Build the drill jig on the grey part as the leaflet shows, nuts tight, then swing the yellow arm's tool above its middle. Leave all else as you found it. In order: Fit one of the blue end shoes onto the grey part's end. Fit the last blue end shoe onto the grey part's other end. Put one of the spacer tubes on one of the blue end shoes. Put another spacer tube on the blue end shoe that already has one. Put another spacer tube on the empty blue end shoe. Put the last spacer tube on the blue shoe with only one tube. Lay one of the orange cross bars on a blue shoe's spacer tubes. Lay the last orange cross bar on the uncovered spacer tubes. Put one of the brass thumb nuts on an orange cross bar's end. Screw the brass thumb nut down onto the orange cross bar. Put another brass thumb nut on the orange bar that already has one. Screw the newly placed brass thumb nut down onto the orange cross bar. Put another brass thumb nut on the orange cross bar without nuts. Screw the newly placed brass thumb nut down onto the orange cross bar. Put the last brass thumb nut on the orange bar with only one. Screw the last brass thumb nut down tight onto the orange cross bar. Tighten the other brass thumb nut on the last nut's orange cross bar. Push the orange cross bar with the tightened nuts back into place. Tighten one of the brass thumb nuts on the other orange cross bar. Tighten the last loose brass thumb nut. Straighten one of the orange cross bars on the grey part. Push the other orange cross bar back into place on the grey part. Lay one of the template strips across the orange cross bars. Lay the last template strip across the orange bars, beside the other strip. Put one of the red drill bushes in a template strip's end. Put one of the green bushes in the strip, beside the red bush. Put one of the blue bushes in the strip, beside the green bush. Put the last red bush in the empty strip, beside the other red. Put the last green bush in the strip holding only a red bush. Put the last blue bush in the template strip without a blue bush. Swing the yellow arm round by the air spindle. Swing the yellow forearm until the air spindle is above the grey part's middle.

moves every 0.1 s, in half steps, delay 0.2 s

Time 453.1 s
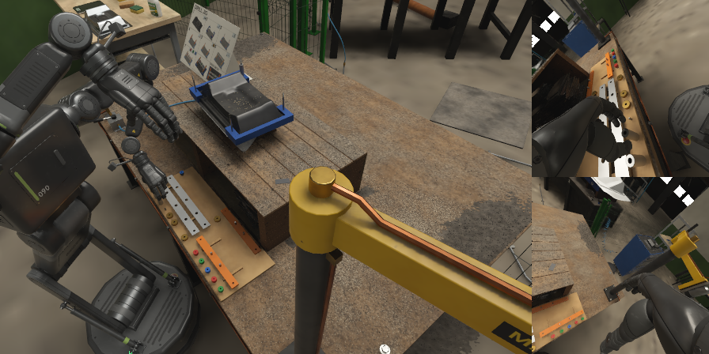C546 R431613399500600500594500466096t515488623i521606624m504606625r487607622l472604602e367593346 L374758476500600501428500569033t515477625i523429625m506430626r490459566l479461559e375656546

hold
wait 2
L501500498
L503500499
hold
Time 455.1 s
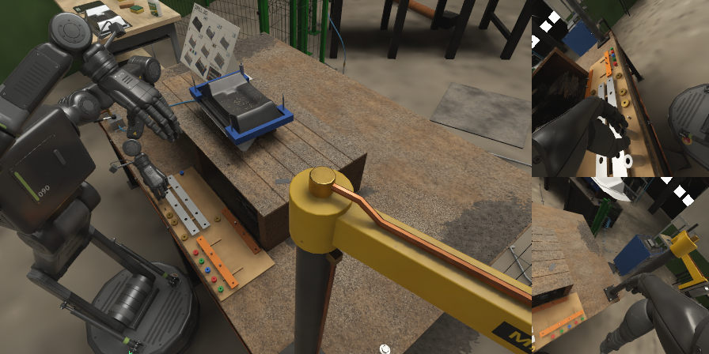C546 R431613399500600500594500466096t515488623i521606624m504606625r487607622l472604602e367593346 L375760476500600501428500569012t515470625i524441625m506445626r490459566l479461559e375656546

Lt501490497i499506498m500504498r500500497l501499497
Li499507498m500505498r500500497l501499497
Li499508498r500500497
Lt502490497r500500497l500500498
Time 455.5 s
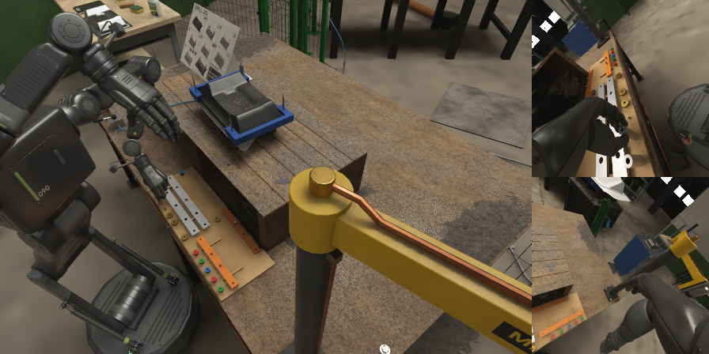C546 R431613399500600500594500466096t515488623i521606624m504606625r487607622l472604602e367593346 L375760476500600501428500569009t515465624i524440626m506442625r490459562l479460556e375656546

Lr500500497l500500498
L500496500t502489497m500505498l500500498
L500492500r500499497l500499498
L499484497t502488496i498507497
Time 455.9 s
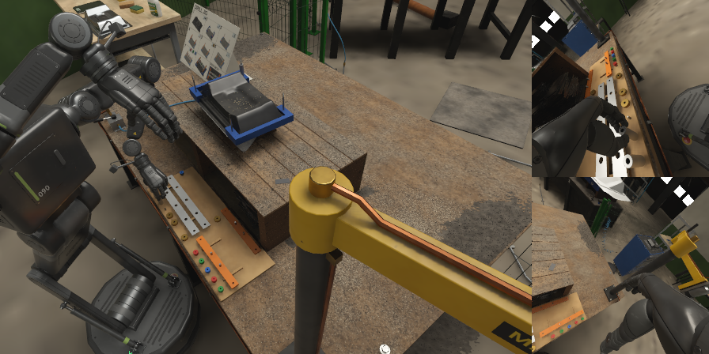C546 R431613399500600500594500466096t515488623i521606624m504606625r487607622l472604602e367593346 L375760476500600501428500569009t515466624i524441626m506443625r490459559l479460553e375656546

L499478497l500499499
L503472497r499499499l500499499
L521470489i498508497
L543470477
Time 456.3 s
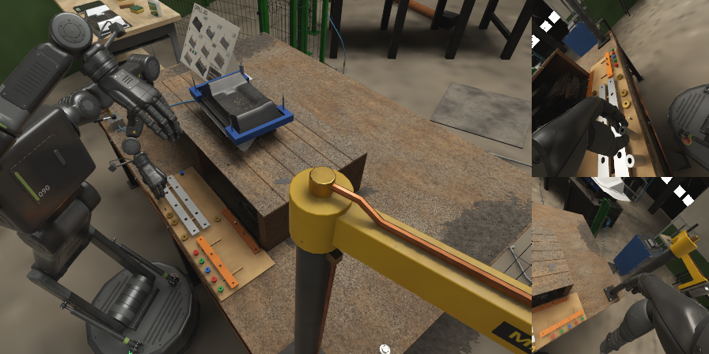C546 R431613399500600500594500466096t515488623i521606624m504606625r487607622l472604602e367593346 L374757477500600501427499569009t515466624i524441625m506443625r490459557l478459551e374653547

L572480467500498500500t502487496r500499499
L596488459500496500500
L611486460500494500500m499505497r500499500
L610474468500490500500i498509497
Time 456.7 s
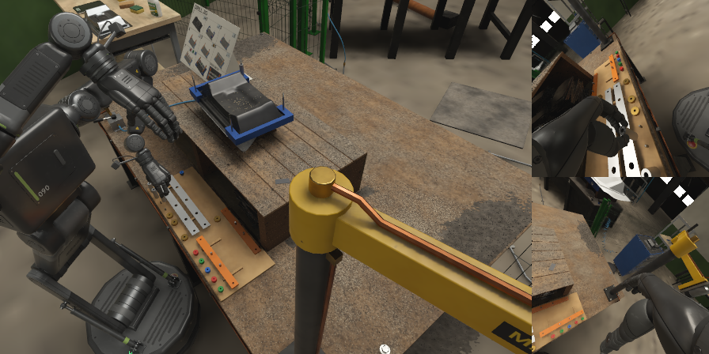C546 R431612399500600500594500466096t515488623i521606624m504606625r487607622l472604602e367593346 L385752472500600501427499568009t515466624i524441625m506443625r490457556l478458551e375653547

L603454483500486500500
L591434496500482500500
L579416510500480500500
L564406522498480499500
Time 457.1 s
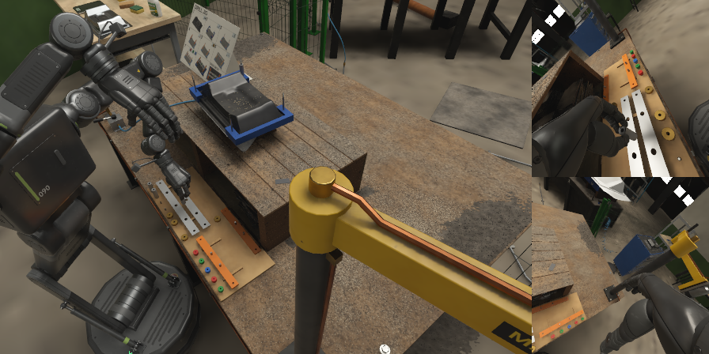C546 R431613399499600500594500466096t515488623i521606624m504606625r487607622l472604602e367593346 L407746467500600501422499563008t515466624i524441625m505444624r490457556l478458551e377652546

L552402532498480499500
L544400542500478500500
L535398549500478500500e435454514
L528400555500480500500
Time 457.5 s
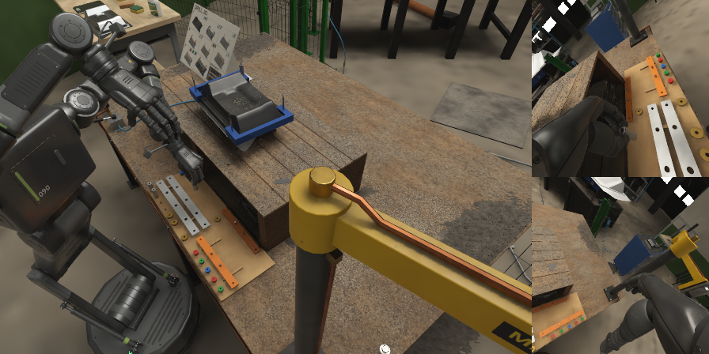C546 R431613399500600500594500466096t515488623i521606624m504606625r487607622l472604602e367593346 L420727472500600500414500551008t515466624i524441625m505444624r490457556l478458551e369642549

L522404562500480500500
L516408570500482500500
L508414576500484500500
L503416582500484500500t503486496m501504499e415458494
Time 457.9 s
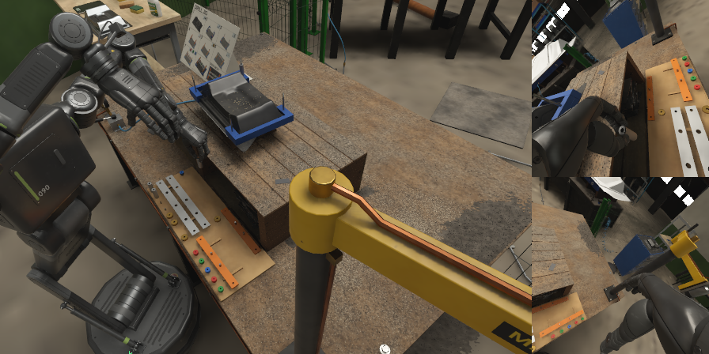C546 R431613399500600500594500466096t515488623i521606624m504606625r487607622l472604602e367593346 L426707484500600500407500538008t515466624i524441625m505444624r490457556l478458551e354632551

L498422587500486500500
L494426590500490500500
L491430593500492500500
L489432592e437496487
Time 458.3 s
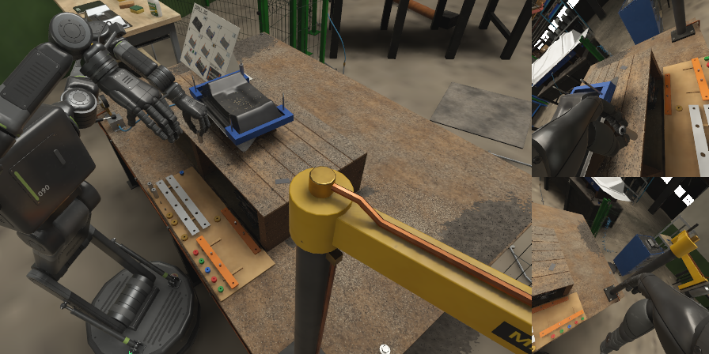C546 R431613399500600500594500466096t515488623i521606624m504606625r487607622l472604602e367593346 L426691502500600500404500528009t516466624i524440625m506444625r490457556l478458551e336624549

L487436593e448512491
L485436597501502503500e459520495
L483438596501506503500
L481436596500512500500
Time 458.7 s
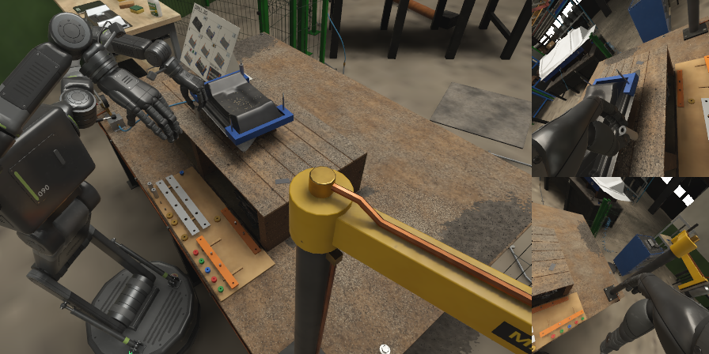C546 R431613399500600500594500466096t515488623i521606624m504606625r487607622l472604602e367593346 L424677521501600500403501526009t516466624i524440626m507444625r490457556l478458551e325625547

L481436596500516500500
L480436595502520501500
L480440595502524501500
L480448593502526501500
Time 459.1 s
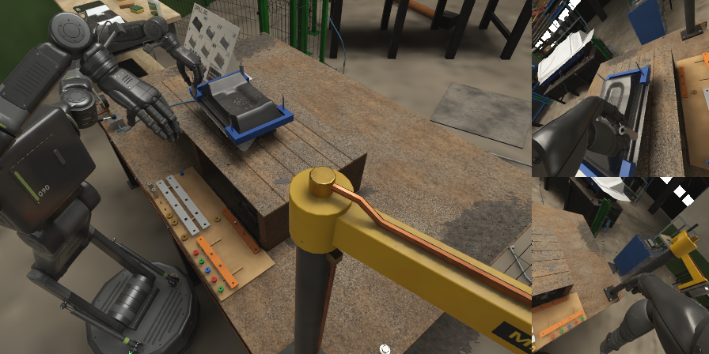C546 R431612399500600500594500466096t515488623i521606624m504606625r487607622l472604602e367593346 L420665542500600500406501534009t516466624i524440626m507444625r490457556l478458551e323629547

L485472575502524501500
L489496552502518501500
L495506524501510503500
hold
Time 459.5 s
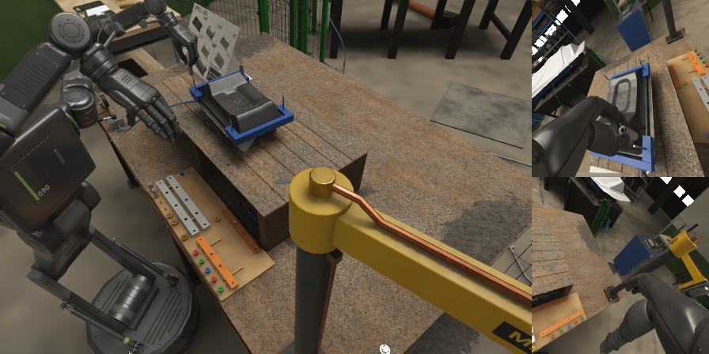C546 R431612399500600500594500466096t515488623i521606624m504606625r487607622l472604602e367593345 L416657559501600500413501549009t516466624i524440626m507444625r490457556l478458551e328632549

L501498498
hold
Lt501486495
L501500496501500498500
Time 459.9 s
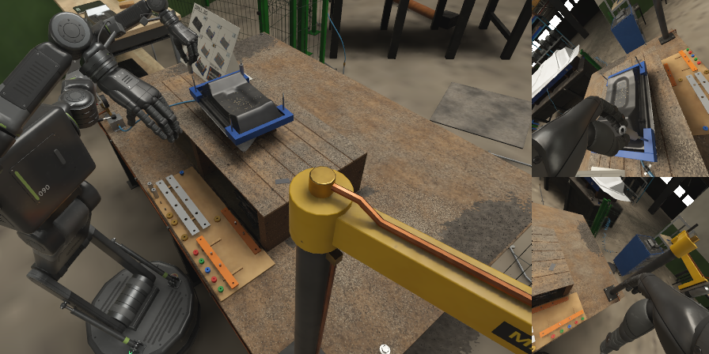C546 R431612399500600500594500466096t515488623i521606624m504606625r487607622l472604602e367593345 L416658562500600500414500552009t516466624i524440626m507444625r490457556l478458551e329632549

L501506498500500496500
L500508500498500495500
L500508500496500494500
L501508498498500495500
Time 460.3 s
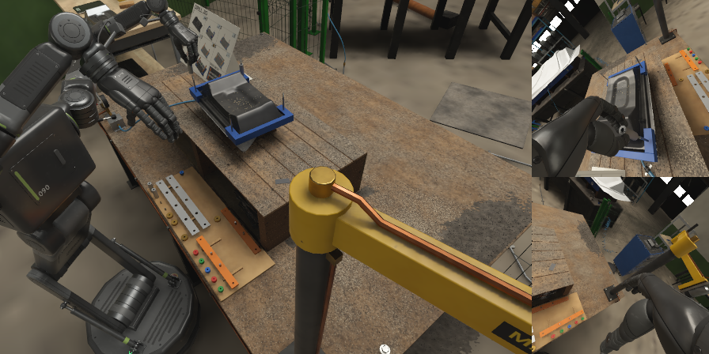C546 R431612399500600500594500466096t515488623i521606624m504606625r487607622l472604602e367593345 L416659562502600500414502552009t516465624i524440626m507443625r490457556l478458551e328633549

L501510496
L501510496
L501510496
L501506498
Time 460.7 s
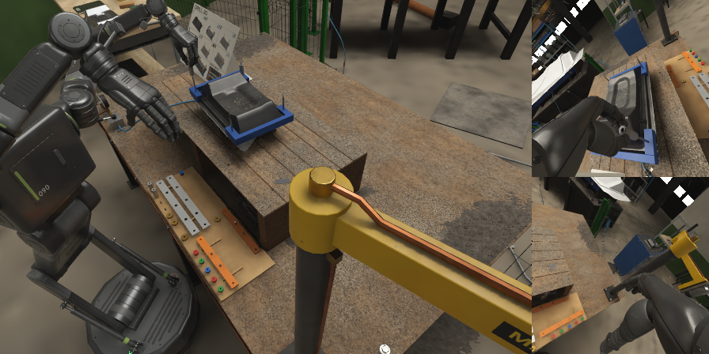C546 R431612399500600500594500466096t515488623i521606624m504606625r487607622l472604602e367593345 L416661562504600498414505552009t516465624i524440626m507443625r490457556l478458551e327635549

hold
hold
hold
L501518496
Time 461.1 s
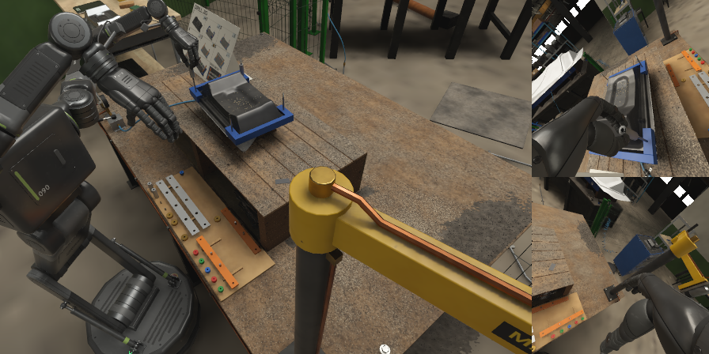C546 R431612399500600500594500466096t515488623i521606624m504606625r487607622l472604602e367593345 L416662562504600498414505552009t516465624i524440626m507443625r490457556l478458551e326635549

L501538496
L501550496
L501550498
L499548497
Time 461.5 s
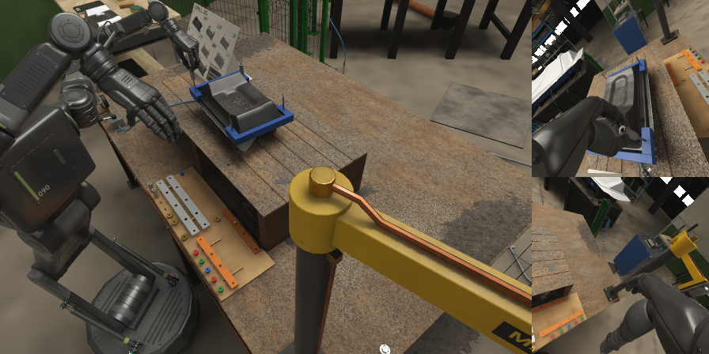C546 R431612399500600500594500466096t515488623i521606624m504606625r487607622l472604602e367593345 L416668562504600498414505552009t516465624i524440626m507443625r490457556l478458551e325637549

L499542497
L501534496
L501524496
L501514496
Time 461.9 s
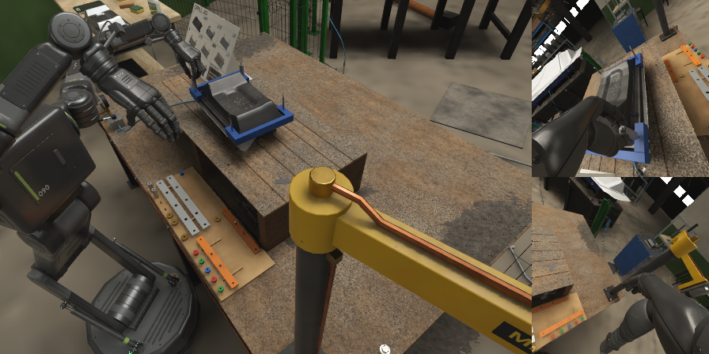C546 R431612399500600500594500466096t515488623i521606624m504606625r487607622l472604602e367593345 L416677562504600498414505552009t516465624i524440626m507443625r490457556l478458551e324640549

hold
hold
Lt501490497i499507498m499504498
Lt500497499i500502499m500501499
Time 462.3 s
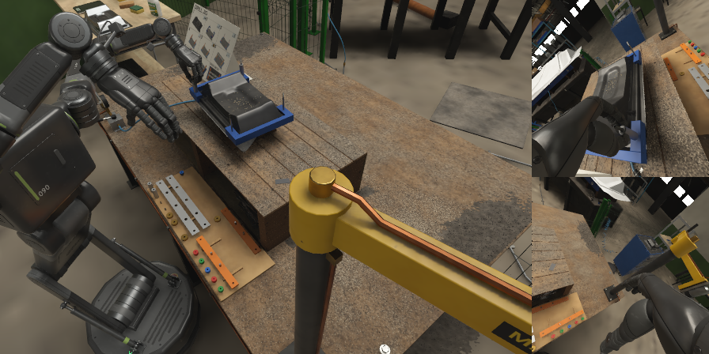C546 R431612399500600500594500466096t515488623i521606624m504606625r487607622l472604602e367593345 L416680562505600498414505552009t516465624i524440626m507443625r490457556l478458551e324641549

Lt500501500i500499500m500499500
Lt500501500m501498500
Lt500501500i499498500m500498500
Lt500502500i500498500m500497500
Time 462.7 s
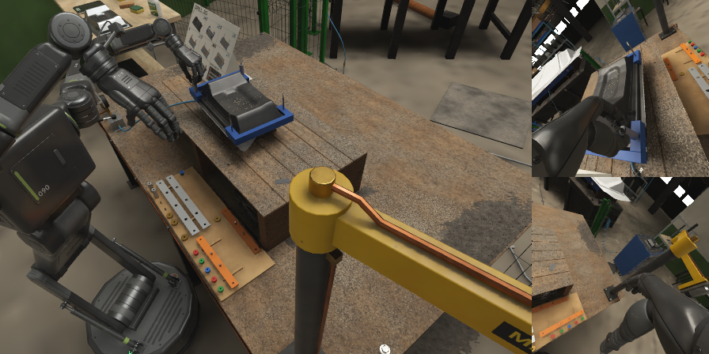C546 R431612399500600500594500466096t515488623i521606624m504606625r487607622l472604602e367593345 L416680562504600498414505552012t515467624i524439626m507442625r490457556l478458551e324641549

Lt500506500i500494500m500493500r500501501l500501501
Lt500510500i500491500m500488500r500500503
Lt500507500i500493500m500491500r500501504l501502505
Li500497500r500503505l501501504
Lr500503504l501502504
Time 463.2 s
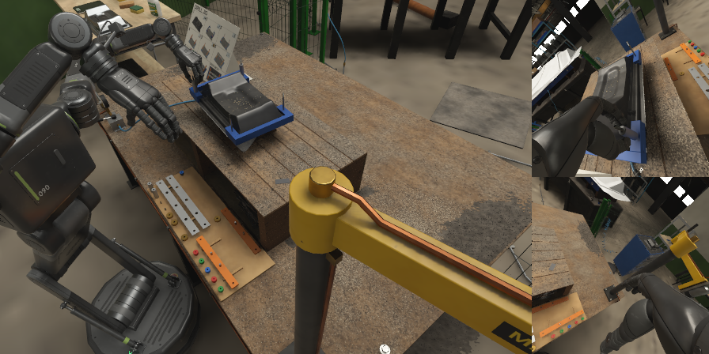C546 R431612399500600500594500466096t515488623i521606624m504606625r487607622l472604602e367593345 L416680562504600498414505552029t515475624i524431626m507432625r490457558l478459552e324641549

Lr500502503l501501503
Lr500500502
Lr500500502l500500502
hold
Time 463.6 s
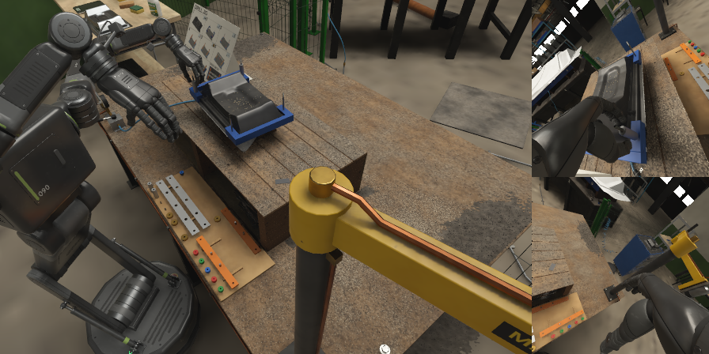C546 R431612399500600500594500466096t515488623i521606624m504606625r487607622l472604602e367593345 L416680562504600498414505552032t515477624i524430626m507430625r490461564l479461558e324641549

L501494498r500500502l500500501
L501486498r500499501l500499501
L501462496r500499501
L501442492
L499446474500494500500
L495468451500486500500
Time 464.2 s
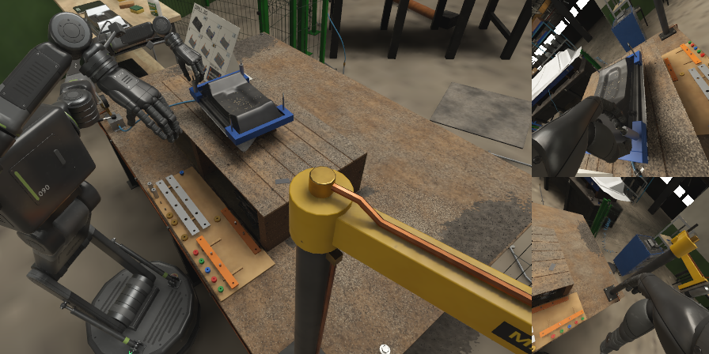C546 R431612399500600500594500466096t515488623i521606624m504606625r487607622l472604602e367593345 L416675562505600498414505552032t515477624i524430626m507430625r490460566l479461559e324639549

L493498423500478500500e453478483
L496524402500474500500
L503538390499476502500
L512540387499482502500
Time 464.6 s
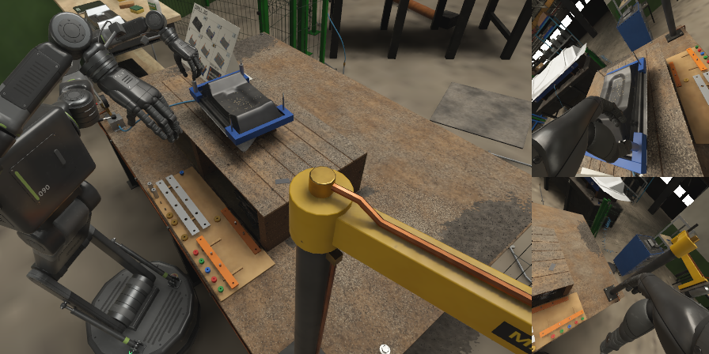C546 R431612399500600500594500466096t515488623i521606624m504606625r487607622l472604602e367593345 L415671551505600499409505542032t515477624i524430626m507430625r490460566l479461560e316635546

L522538389500488500500
L528536391500492500500
L534536391500498500500
L538534392500502500500
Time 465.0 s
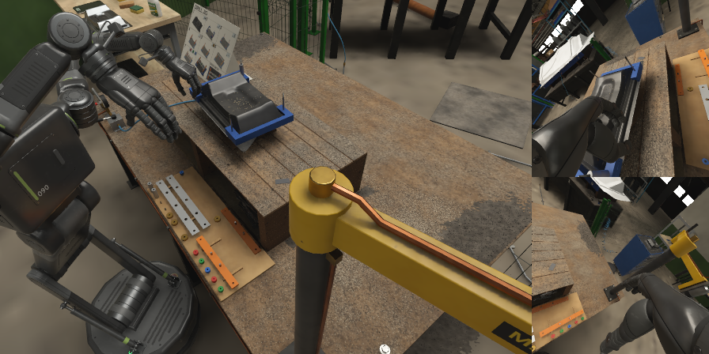C546 R431612399500600500594500466096t515488623i521606624m504606625r487607622l472604602e367593346 L417680529504600500405504531032t515477624i524430626m507430625r490460566l479461560e317628545

L540534393500506500500
L537538394499508502500
L534546397499510502500
L530552398498510499500e601540516
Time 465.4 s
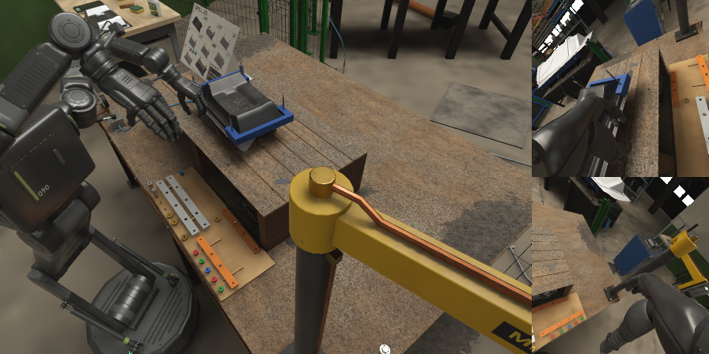C546 R431612399500600500594500466096t515488623i521606624m504606625r487607622l472604602e367593346 L425687508503600500406503533032t515477624i524430626m507430625r490460566l479461560e334624549

L520562405498510499500
L510572410500510500500
L495582421502510501500
L483588432500508500500
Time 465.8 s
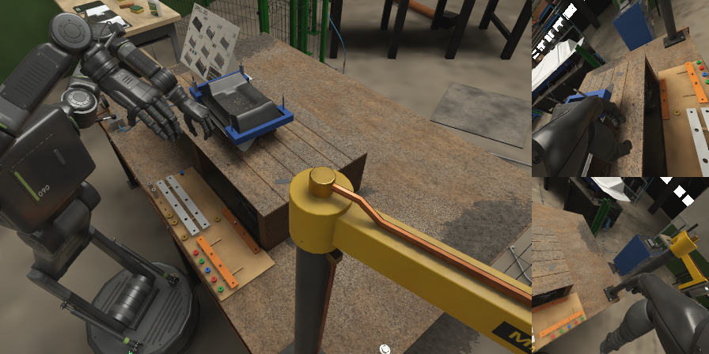C546 R431613399500600500594500466096t515488623i521606624m504606625r487607622l472604602e367593346 L430699488502600499408502539032t515477624i524430626m507430625r490460566l479461560e354633551

L470594444500506500500
L461596451500504500500
L453596461
L446596467500502500500
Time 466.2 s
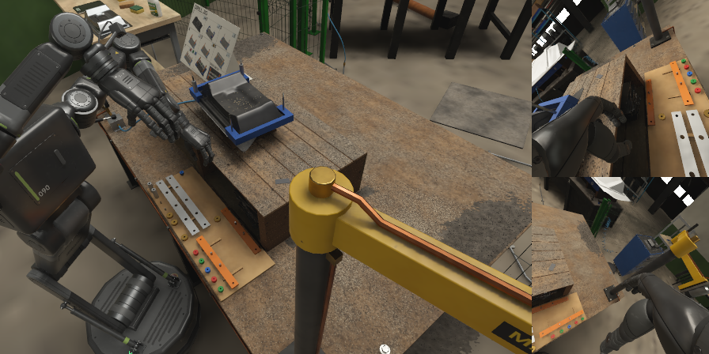C546 R431613399500600500594500466096t515488623i521606624m504606625r487607622l472604602e367593346 L426718475501600499410501544032t515477624i524430626m507430625r490460566l479461560e368642549

L439592475502502501500
L432590481
L425586489
L420578498500502500500
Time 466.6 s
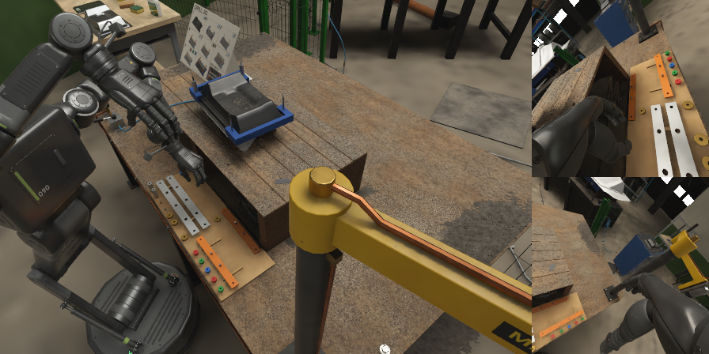C546 R431613399500600500594500466096t515488623i521606624m504606625r487607622l472604602e367593346 L414738469501600500411501546032t515477624i524430626m507430625r490460566l479461560e377651546

L409564509
L401550521
L398526534
L396508544
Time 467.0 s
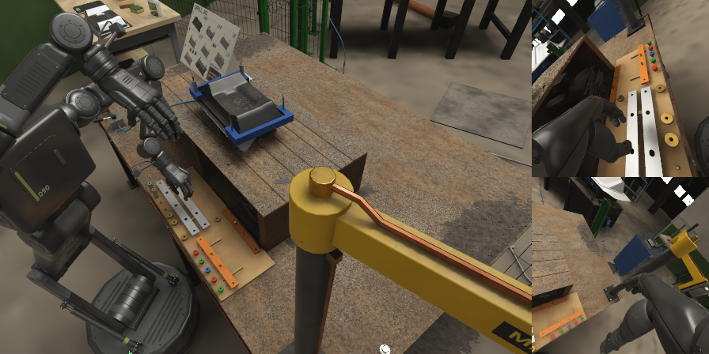C546 R431613399499600500594500466096t515488623i521606624m504606625r487607622l472604602e367593346 L397753470500600500411500546032t515477624i524430626m507430625r490460566l479461560e378658545

L399490552
L405484554
L428492546501502503500
L454504532
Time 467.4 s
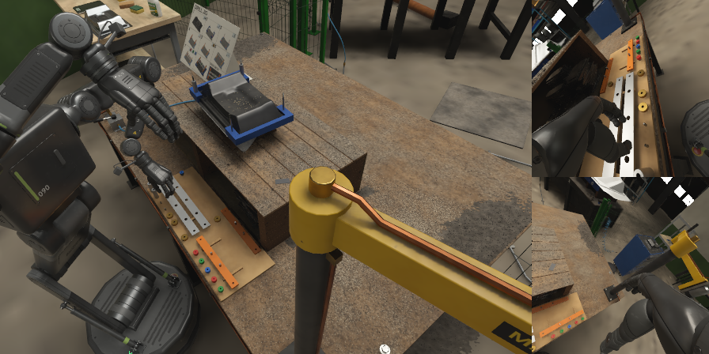C546 R431613399500600500594500466096t515488623i521606624m504606625r487607622l472604602e367593346 L376754480501600500411501546032t515477624i524430626m507430625r490460566l479461560e373653547

L477508517
L492502504500500500500
hold
L501498498
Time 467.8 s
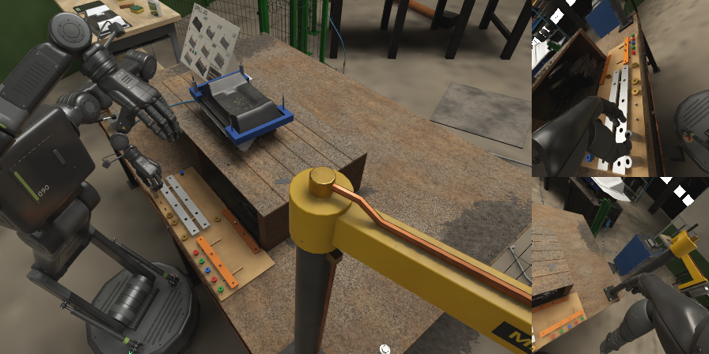C546 R431613399500600500594500466096t515488623i521606624m504606625r487607622l472604602e367593346 L367755486500600500412500547032t515477624i524430626m507430625r490460566l479461560e373652548

hold
hold
L503508499
L503518497
L501524496
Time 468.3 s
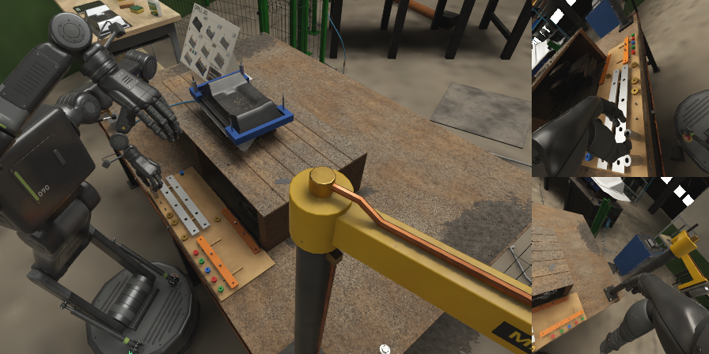C546 R431612399500600500594500466096t515488623i521606624m504606625r487607622l472604602e367593346 L368755486500600500412500547032t515477624i524430626m507430625r490460566l479461560e373653548

L501522496
L501512498
L499504497
hold
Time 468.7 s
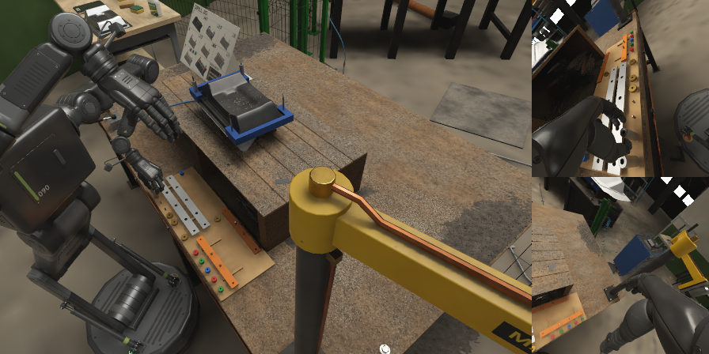C546 R431613399500600500594500466096t515488623i521606624m504606625r487607622l472604602e367593346 L368760485500600500412500547032t515477624i524430626m507430625r490460566l479461560e374657547

hold
L501498498
Lt500495500i500506500m500504500
hold
Lt500495500i500506500m500504500
Lt500496500i500506500m500504500
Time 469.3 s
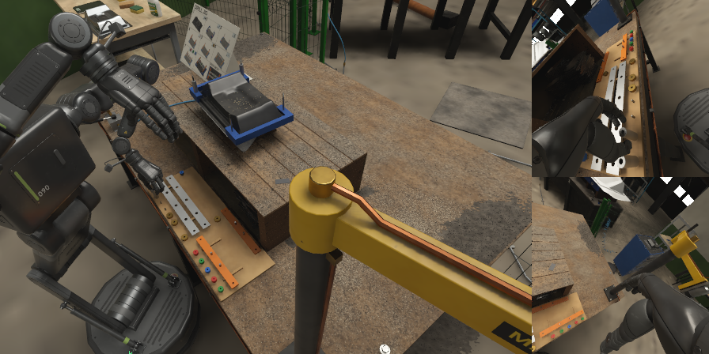C546 R431613399500600500594500466096t515488623i521606624m504606625r487607622l472604602e367593346 L368760485500600500412500547027t515474624i524433626m507432625r490460566l479461560e374657547

Lt500496500i500506500m500504500
Lt500496500i500507499m500505500
Lt500496500i500507499m500505500
Lt500501500i500506500m500505500
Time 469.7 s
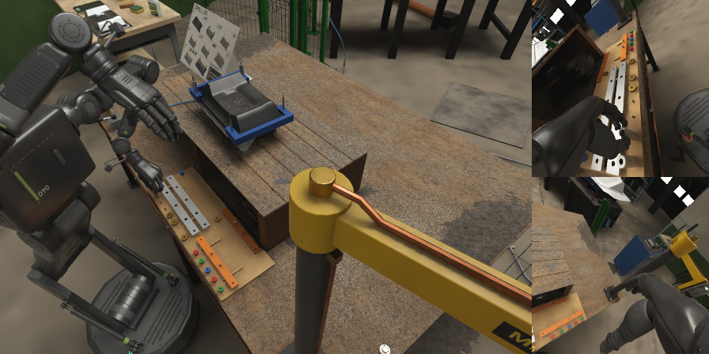C546 R431613399500600500594500466096t515488623i521606624m504606625r487607622l472604602e367593346 L368760485500600500412500547016t515469624i524440626m507437625r490460566l479461560e374657547

Li499500500m500505500
Lm500505500
Lt500497499i499503499m499500500
Lt500490498i499507499m500501499r500500499l500500499
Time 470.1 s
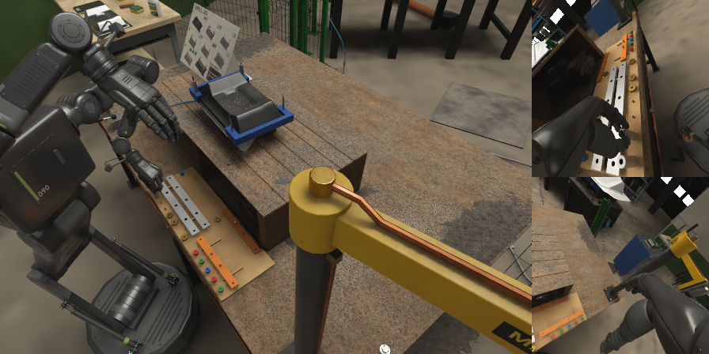C546 R431613399500600500594500466096t515488623i521606624m504606625r487607622l472604602e367593346 L368760485500600500412500547012t515471625i524444626m507443625r490460566l479461560e374657547

Lt501487497i499508498m500503498r500500497l501500497
Lm500504498
Lm499505497r500500497l501499497
Lr500500497
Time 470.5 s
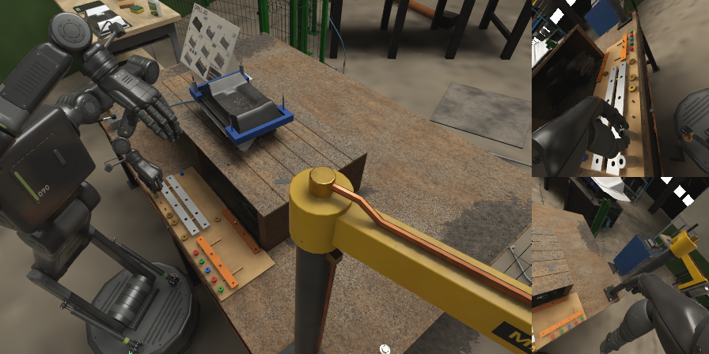C546 R431613399500600500594500466096t515488623i521606624m504606625r487607622l472604602e367593346 L368760485500600500412500547009t515468624i524445626m507443625r490460564l479461558e374657547

Lm500504498r500500497l500500498
Lr500500497l500500498
hold
L501496498i498507498r500499497l500499498
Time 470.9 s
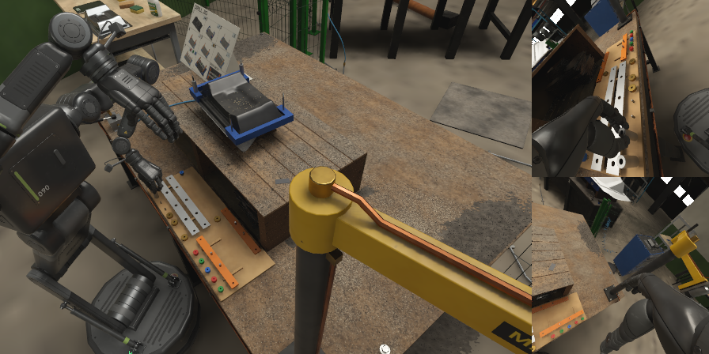C546 R431613399500600500594500466096t515488623i521606624m504606625r487607622l472604602e367593346 L368760485500600500412500547009t515468624i524445626m506443624r490460561l479460555e374657547

L501490498
L501484498
L499478497t502489497i498507497m500503499r500499499l500499498
L503474497
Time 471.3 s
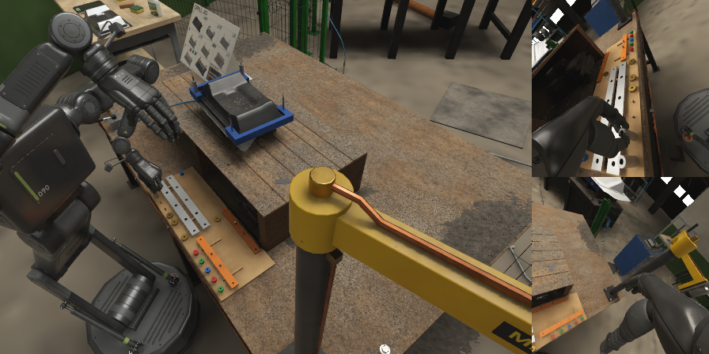C546 R431613399500600500594500466096t515488623i521606624m504606625r487607622l472604602e367593346 L368759485500600500412500547009t515468624i524445626m506443625r490459558l479459552e373656547

L522470493
L546472485500502500500r499499499
L576480475
L600486467500502500500
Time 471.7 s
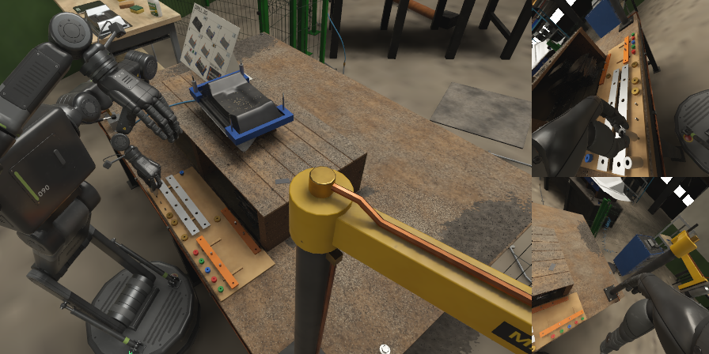C546 R431612399500600500594500466096t515488623i521606624m504606625r487607622l472604602e367593346 L371754485500600500412500547009t515468624i524445626m506443625r490458557l478458551e372650548

L612484463
L615478462501498498500t502488497i498509497m500504499
L608466463501494498500t502486496m500505498
L603452464500492500500
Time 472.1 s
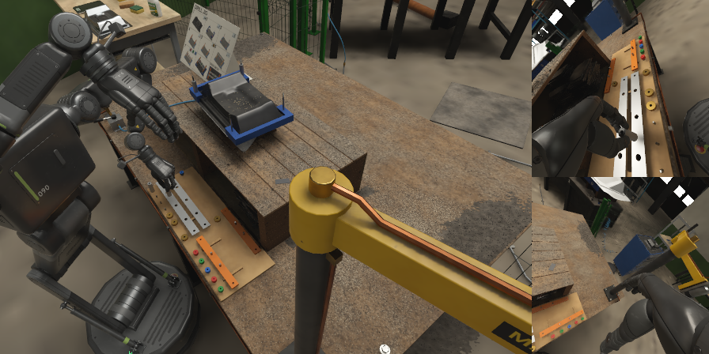C546 R431613399500600500594500466096t515488623i521606624m504606625r487607622l472604602e367593346 L391751479500600500412500548009t515468624i524445626m506443625r490458556l478458551e373649547

L594436465500488500500t503485495i498510496
L587426468500486500500
L579418472500484500500i497510496
L574412474500482500500
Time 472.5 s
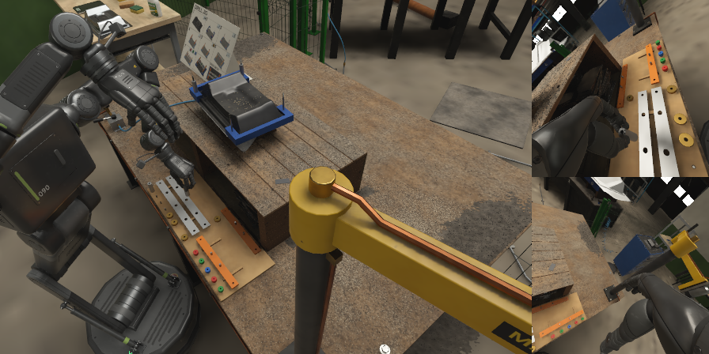C546 R431613399500600500594500466096t515488623i521606624m504606625r487607622l472604602e367593346 L411740471500600500409500542008t515468624i525446626m507443625r490458556l478458551e376649547

L569406476501482498500
L565404481500482500500
L566402484500482500500
L564402488500482500500e533504487
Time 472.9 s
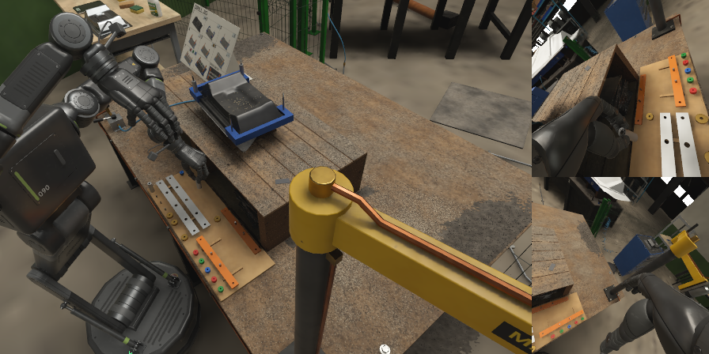C546 R431613399500600500594500466096t515488623i521606624m504606625r487607622l472604602e367593346 L426723467500600500405500531008t515468624i524446626m507443625r490458556l478458551e379650545

L567402491500482500500e537502482
L570404496500482500500e539498481
L571408503500484500500
L573410510501486498500
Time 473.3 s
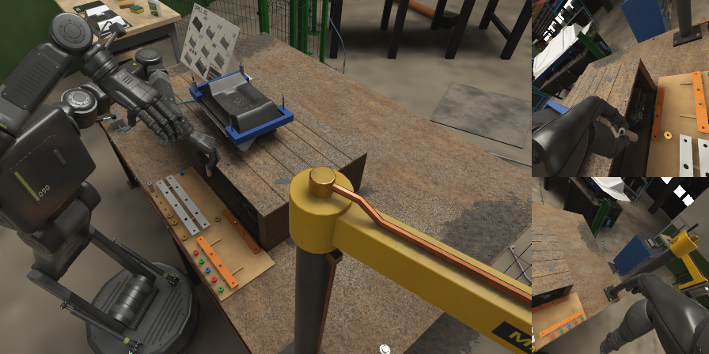C546 R431613399500600500594500466096t515488623i521606624m504606625r487607622l472604602e367593346 L440703465500600500402500518008t515468624i524446626m507443625r490458556l478458551e386651542

L580416519501488498500
L586424528501490498500
L589436537500492500500
L589446546500494500500
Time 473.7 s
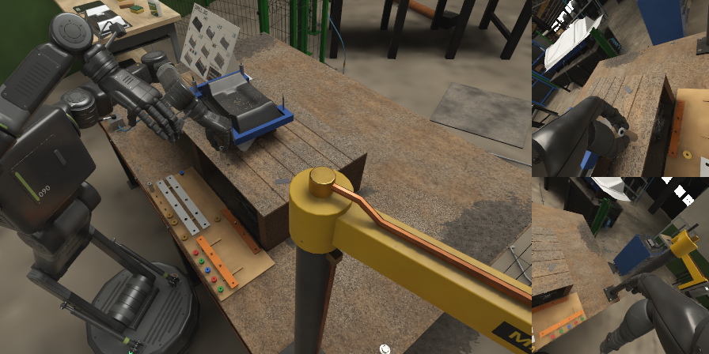C546 R431613399500600500594500466096t515488623i521606624m504606625r487607622l472604602e367593346 L456686468500600500400500509008t515468624i524446626m507443625r490458556l478458551e393650537

L590454555
L590462563501498498500
L586466568
L582468573501498496500
